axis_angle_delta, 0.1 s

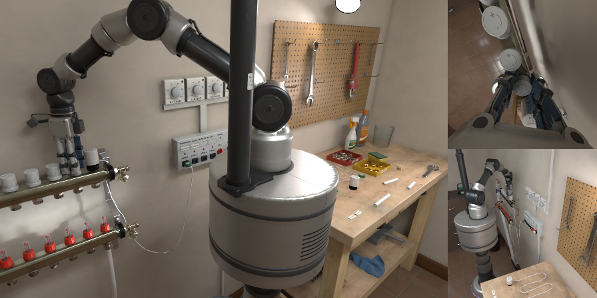R 450 405 316, 0 0 -100, 84 -55 0, 32. Camera -477 547 689, 73 -58 -36, -62 -79 2

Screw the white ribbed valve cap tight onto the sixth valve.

rotation: -0.21 0.16 -0.96 0.2; gripper: 3.0
